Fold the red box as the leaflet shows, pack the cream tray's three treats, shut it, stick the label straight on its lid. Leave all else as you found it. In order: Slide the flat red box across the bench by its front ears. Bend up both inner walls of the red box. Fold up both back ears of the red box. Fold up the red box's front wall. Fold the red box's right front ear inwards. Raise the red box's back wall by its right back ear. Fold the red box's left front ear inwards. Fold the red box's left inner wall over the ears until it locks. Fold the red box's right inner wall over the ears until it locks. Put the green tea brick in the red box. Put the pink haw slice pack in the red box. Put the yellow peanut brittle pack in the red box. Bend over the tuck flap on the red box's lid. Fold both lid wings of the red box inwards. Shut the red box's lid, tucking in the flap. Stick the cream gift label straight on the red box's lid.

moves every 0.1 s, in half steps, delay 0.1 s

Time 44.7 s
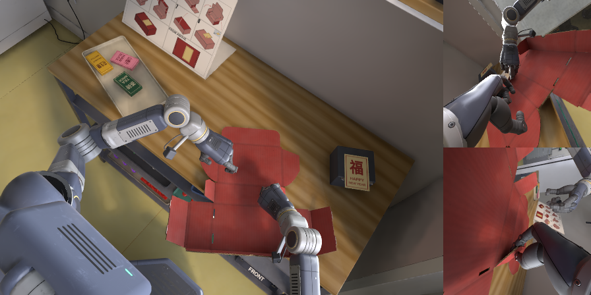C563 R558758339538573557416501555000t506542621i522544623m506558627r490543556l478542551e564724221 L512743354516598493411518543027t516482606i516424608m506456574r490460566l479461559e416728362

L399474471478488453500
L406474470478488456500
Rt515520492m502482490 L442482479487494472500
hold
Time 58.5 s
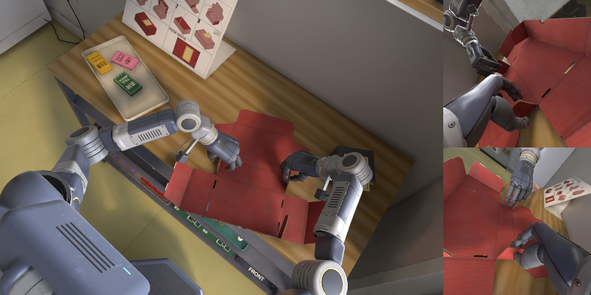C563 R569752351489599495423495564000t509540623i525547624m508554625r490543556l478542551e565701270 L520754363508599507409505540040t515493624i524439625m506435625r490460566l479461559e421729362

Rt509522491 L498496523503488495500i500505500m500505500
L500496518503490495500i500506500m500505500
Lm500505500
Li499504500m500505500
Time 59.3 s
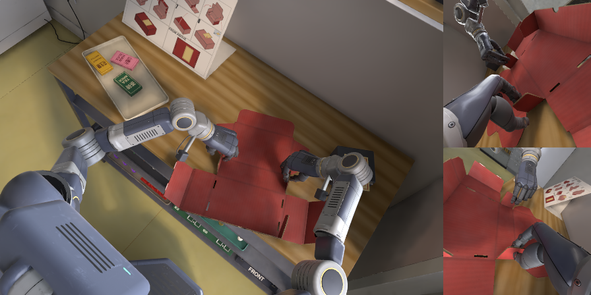C563 R569752351489599495423495564000t509540623i522548624m508554625r490543556l478542551e565701270 L520753368511599511405507532028t515491624i523449625m506448625r490460566l479461559e419730361

Lt500491500i501499501l500500501
Rt511522491i498487494 Lt500494500r500500501
Lt500493500i500499500
Lt500493500
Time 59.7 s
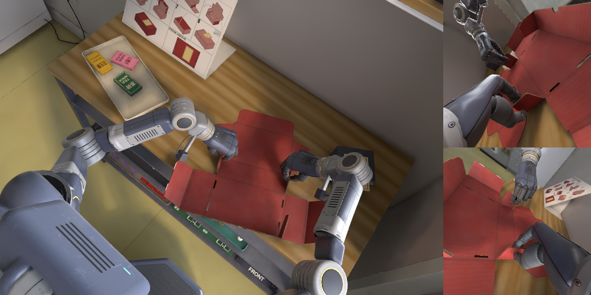C563 R569752351489599495423495564000t509540622i521548624m508554625r490543556l478542551e565701270 L519753369511599511405507532012t515477624i524450626m506449625r490459566l479461560e419730361

Lt500493500
Lt499494500
Lt499494500
Lt500495500
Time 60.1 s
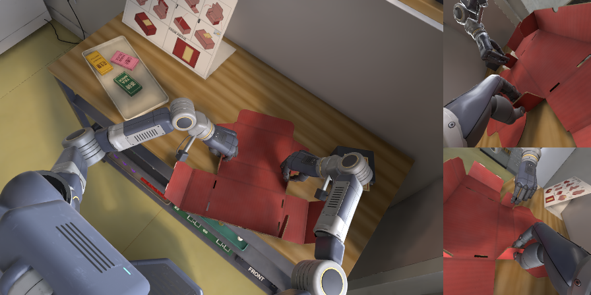C563 R569752351489599495423495564000t509540623i522548625m508554625r490543556l478542551e565701270 L519753369511599511405507532004t515468624i524450625m506450625r490460566l478461560e419730361

Lt500495500
Lt501493498i499503499m499504498r500500499l500500499
Lt502484494i498508496m499509495r500500497l501500497
Lt503476489i496513494m499513492
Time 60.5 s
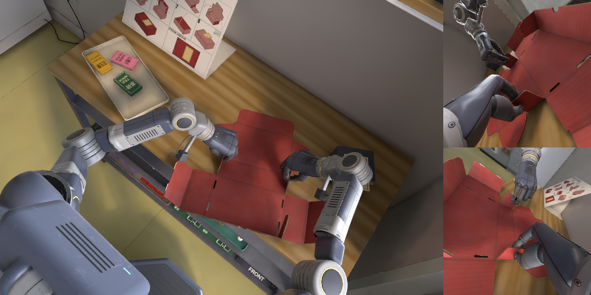C563 R569752351489599495423495564000t509540623i522548625m508554625r490543556l478542551e565701270 L519753369511599511405507532000t515464624i524449625m506450625r490460566l478461559e419730361

Rm498490495 Lt502477490m499512493r500500497
Lr500500497l501500497
hold
R500498497 L500498503500502500500r500500497
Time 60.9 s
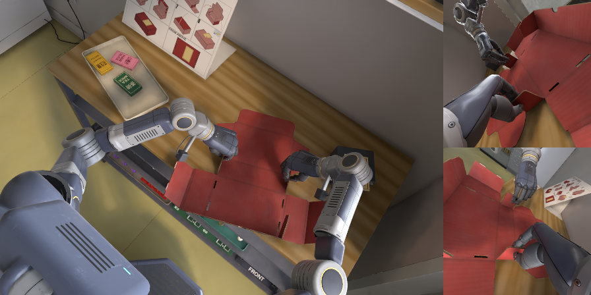C563 R569752351489599495423495564000t509540623i522548625m507554625r490543556l478542551e565701270 L519753369511599511405507532000t514463623i521450625m505451625r490460562l479461556e419730361

L503498510500506500500r500499497l500500498
R502498499502500499500 L506498519500508500500
R503498500 L508498525503510500500r500499497l500500498
R504498499502500499500 L509498529503514500500
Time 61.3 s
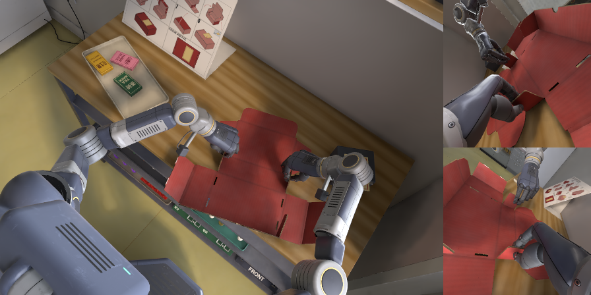C563 R569752351490599496423494564000t509540623i522548625m507554625r490543556l478542551e565701270 L521753372512599511407507536000t514463623i521450625m505451625r490459559l479461553e420729362

R504498499503500497500 L510498533500516500500
R504498499503500497500 L511500538500516500500t502478491r500499499l500499499
R502498499503498497500 L514498538501518502500
R502496499503498497500 L515498539501518502500
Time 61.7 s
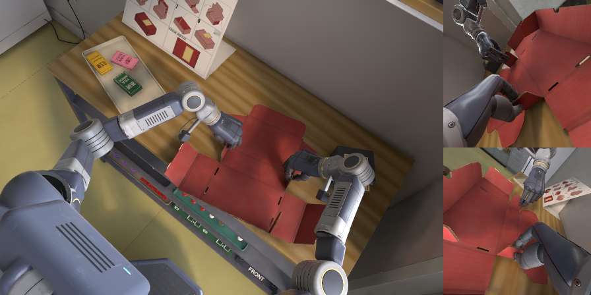C563 R571752352491600498423494564000t510539623i522549625m506553625r490543556l478542551e565701270 L523753380513599510412506547000t514463623i521450625m505451625r490458557l479460552e425725365

R502498499503500497500 L514498538503518500500r499499499l500499499e537466516
R500498500503500497500t509524490m499493497 L514498535502516499500e536466514
L513498531502514499500
R497498497500498497500 L511498525501512502500
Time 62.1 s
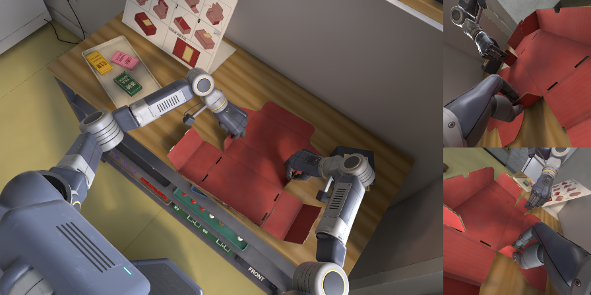C563 R571752352493600501423494563000t511539623i522550625m506552624r490543556l478542551e566701269 L527753388514599509419506559000t514463624i521451625m505451624r490458556l478459551e432718368

R497498497502498496500 L510498521501510502500
L506498513
Rt507524489i497484492m500495498 L501498504502502499500
R497498497500500500500
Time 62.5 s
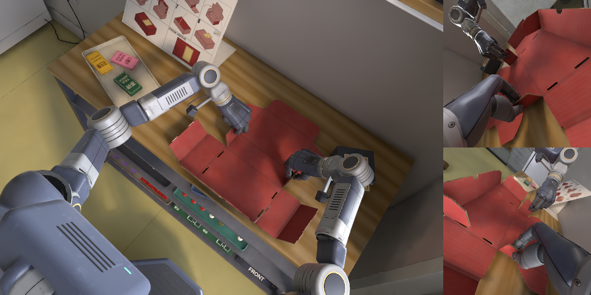C563 R571752352494600501422495563000t511538623i522551626m506551624r490543556l478542551e566701268 L529753392514599509423505564000t514464624i521451624m505451624r489457556l478459551e438714369

hold
hold
hold
Rt503512496i499491497m500498499 Lt500488496i500506498m500505498
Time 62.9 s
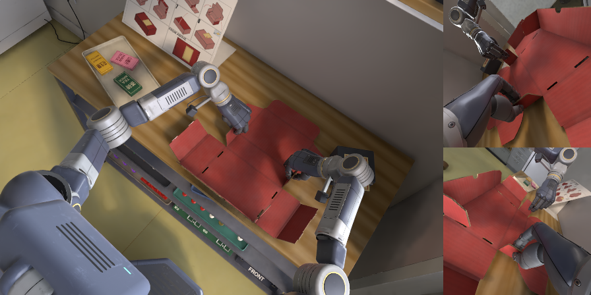C563 R571752353494600501423495563000t511539623i521551625m506552625r490543556l478542551e566702268 L529753392515599509423506564000t514464624i521451624m505451624r489457556l478459551e438714369

Rt500500501i500499500m500499500 Lt500501500i500501500m500501500
Rt500498500i500501500m500501500 Lt500501500i500498500m500499500
Rt500498500i500505501m500503500 Lt500502500i499497500m500497500
Rt501498499i500505500m500505500 Lt500502499i499495500m500495500
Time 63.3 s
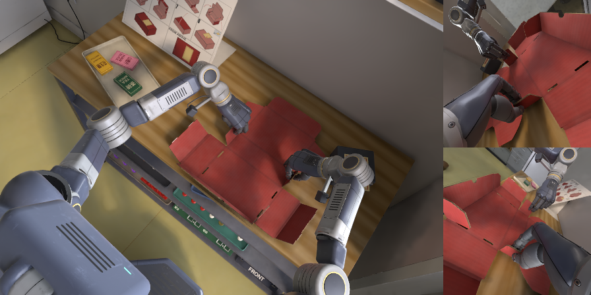C563 R571752352494600501422495563002t510536624i522552626m506552625r490543556l478542551e566702268 L529753392514599509423505564001t514466624i521450625m505451625r489457556l478459551e438714369

Rt502493500i499511500m500510500r500499502l500499501 Lt500507499i500489500m500487500r500501502l500501501
Rt503489500i500510499m500513500r500497503l501498505 Lt500515500i501483500m500480500r501503503l501503503
Rt503492500i501511499r500498506l500498503 Lt501521501i501481501m500476501r500502506l501502505
Rt502496501i502506500r500499504l501498506 Lt501519501i502477501m501479501r500501504
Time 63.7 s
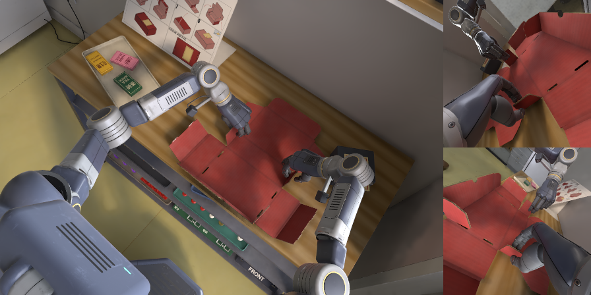C563 R571752352494600501422495563020t513528624i521563626m506564625r490541558l478541553e566701268 L529753392514599509423505564025t514476624i521436625m505434625r490460558l478461553e438714369

Rt502499501 Lt501511500m501486500r500500503
Ri501501500r500500502l501499504 Lt500504500m501493500r500500502l500500502
Rr500500502 Lm500497500r500500502
Rr500500502l500500502 Li501499500r500500502
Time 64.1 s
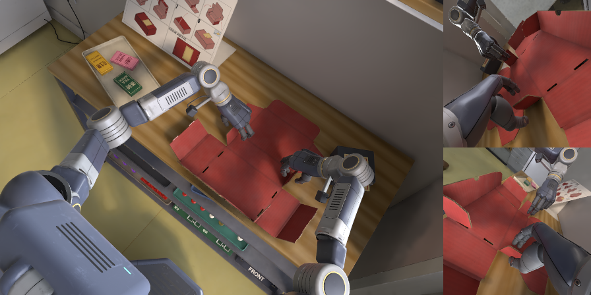C563 R571752352494600501422495563027t515526625i523567625m506568625r490541563l479539559e566701268 L529753392514599509423505564058t515490624i523417626m506417625r490460563l478461557e438714369

Rr500500502 Lr500500502l501500502
Rr500500502 Lr500500502
Rr500500502 Lr500500502
Ll500500501
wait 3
L499486498
L499462498
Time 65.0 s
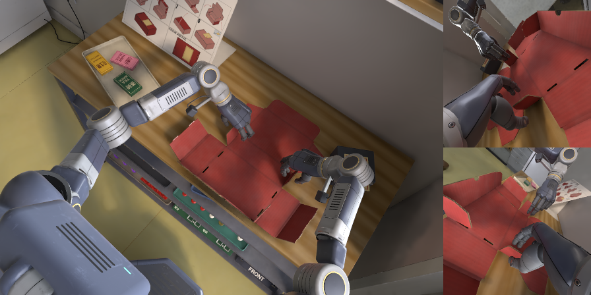C563 R571752352494600501422495563027t515526625i523567625m506568625r490541566l479539560e566701268 L529753392514599509423505564059t515490624i524417626m506416625r490460566l478461559e438714369

L498448489498500501500
L498452470498498504500
L497470444495494507500
L498490418492492509500e487512498
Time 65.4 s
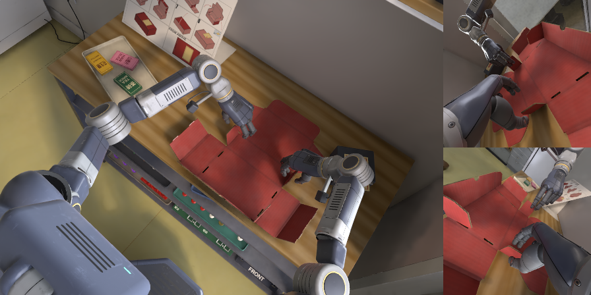C563 R571752352494600501422495563027t515526625i523567625m506568625r490541566l479539560e566701268 L529743388512599508422505563059t515490624i524417626m506416625r490460566l478461559e438711370

L498502402492492512500
L496506398492492512500
L496514403492492509500
L496528416494492508500
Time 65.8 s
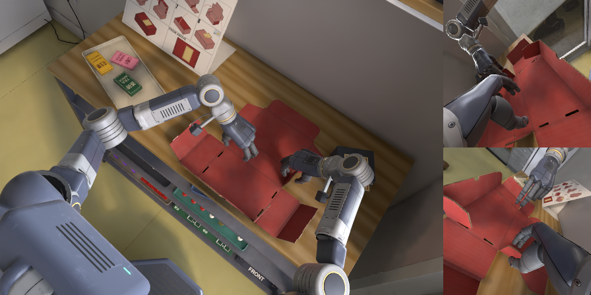C563 R571752352494600501422495563027t515526625i523567625m506568625r490541566l479539560e566701268 L528744367504600503418501558059t515490624i524417626m506416625r490460566l478461559e435715369

L496546437495494507500e495528485
L497560460e491530484
L495560478e491530484
L495546491
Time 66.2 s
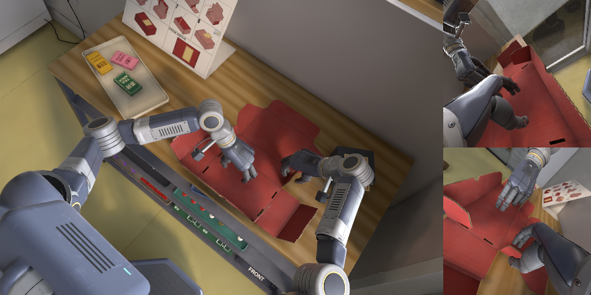C563 R571752352494600501422495563027t515526625i523567625m506568625r490541566l479539560e566701268 L528755355500600500416500555059t515490624i524417626m506416625r490460566l478461559e434722366

L497534497
L499528498
L499528498
L500528500
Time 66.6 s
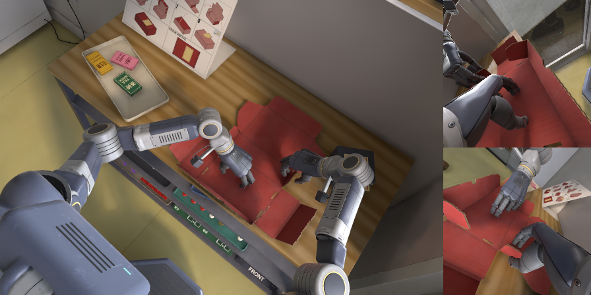C563 R571752352494600501422495563027t515526625i523567625m506568625r490541566l479539560e566701268 L528762354500600500416500555058t515491624i524417626m506417625r490460566l478461559e432726363

L497532500i500499500
hold
Li500498500
Lm501498500
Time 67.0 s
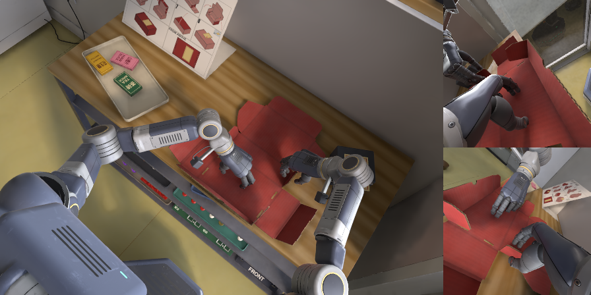C563 R571752352494600501422495563027t515526625i523567625m506568625r490541566l479539560e566701268 L528762354501600500416501555059t515492624i524418625m506417625r490460566l478461559e433727363

R501500502 Lt500498501i499497500
hold
L496532501t500497500i499497500m500498501
Li499496500m500498501
hold
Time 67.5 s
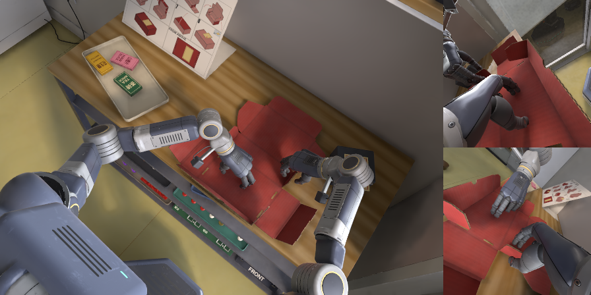C563 R571752352494600501422495563027t515526625i523567625m506568625r490541566l479539560e566701269 L528762354500600500416500555059t515491624i524418625m507417625r490460566l478461559e433726363

R501500504
Lt500497501i499496501
Lm500498502
Lt500496501
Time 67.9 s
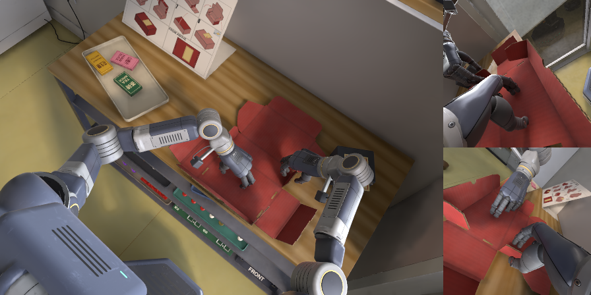C563 R571752353494600501422495563027t515526625i523567625m506568625r490541566l479539560e565701269 L528762354501600500416500555059t515491624i524417625m507416625r490460566l478461559e433727363

hold
Rt500506499i500496500m500497500 Li499495500
R506502500503500503500i500495500m500496500
R510504502507500508500t500506500m500496500 L496536501
R511504504508498509500i500495500m500496500 Li500496500
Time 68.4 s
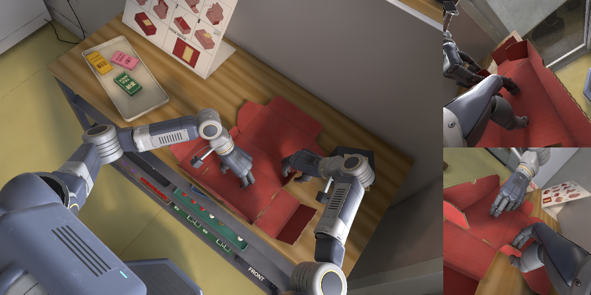C563 R572752353493600503423493563019t515530624i523564625m506565625r490541566l479539560e565701269 L528762354501600500416501555060t515491624i523415626m507416625r490460566l478461559e433727363

R510504505507498508500t500503500i500495500m500496500 L496538501
Rt500504500i500495500m500496500 L496540501m499498501
Rt500505500i500495500m500496500 Lt500496501i501497500
R501500502i500495500m500496500 Lt500495501
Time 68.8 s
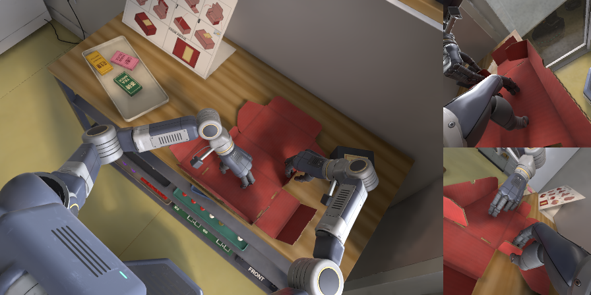C563 R573752353489599507422487562010t515534624i523558625m506560625r490541566l479539560e564702272 L528762354501600501416500555060t515491624i523415626m507416625r490460566l478461559e433727363

Rt500505500i500495500m500496500
Rt500505500i500494500m500496500 L496542501i501498500
Rt500505500m500495500 Lt500496500i501500500m500501500
Rt500500499i500499499m500495500 L496542501t500492500i500503500m500504500r500500498l501499498
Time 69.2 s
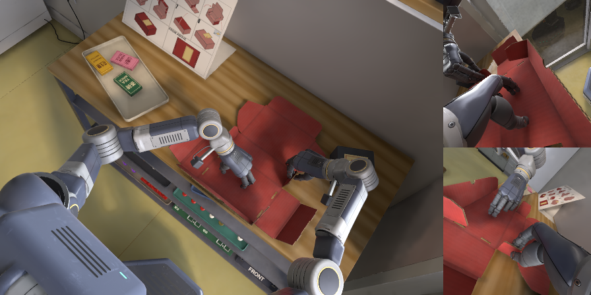C563 R573752353489599507422487562001t515538625i524554626m506555625r490541566l479539560e564702272 L528762354500600501416500555060t515491625i524415625m506416625r490460566l478461559e433726363

R500502500t500507498i499495498m500499499 Lt500488499i500505500m500506499r500500497
R495498494499498498500t501517494i498491497m499496497r500500498l500500498 Lt500488499l501499497
R488492486500496497500t503527489i497487495m499493495r500500497l501500497e519498473 Lt500489499m500504500r500500497
R483490483499494496500t503528488i496485494m499490495e518498466 Lt500491499m500499500r500500497l500500498
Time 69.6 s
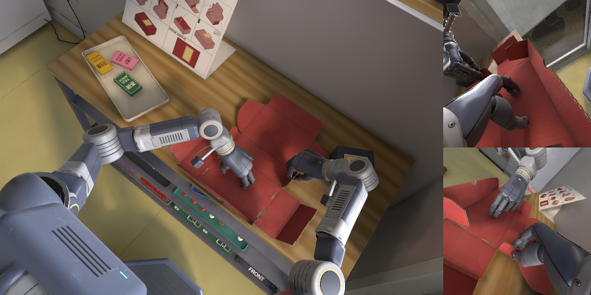C563 R572752352490599506422488561000t515540625i524553626m506553624r490541565l478539559e565702270 L528762354500600500416500554058t516491624i524415625m506421624r490460563l479460557e433726363

R483492480499496496500r500500497l501501497 Lt499493500i499504500l500500498
R482494482499496496500r500500497 Lt499494501m500497501r500499497l500500498
R480496480499496496500i495485493l500500498 Lt499495501i499503501m500497501r500499499l500499499
R479498479500498494500t504527488m499492496r500500497l500500498 Lt500496501i499502501r500499500
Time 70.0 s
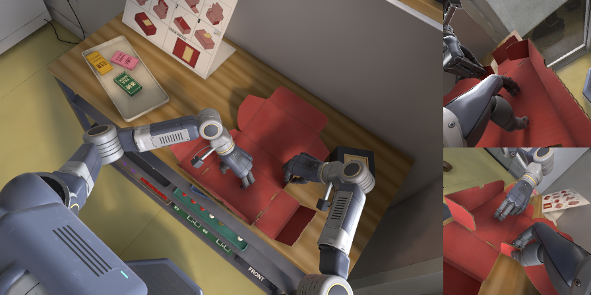C563 R569750349494600506419491559000t515540625i525552626m506552624r490541561l479540556e568702263 L528762354500600500416500555058t515492624i525416625m507420624r490459560l479460554e433727363

R478500477505498490500 Lr500500502l500500502
R476504476515498484500r500501497l500501498 Lt500497500r500500502
R474508475521500479500 Li498501500m500497500r500500503l501501503
R480506483515500487500
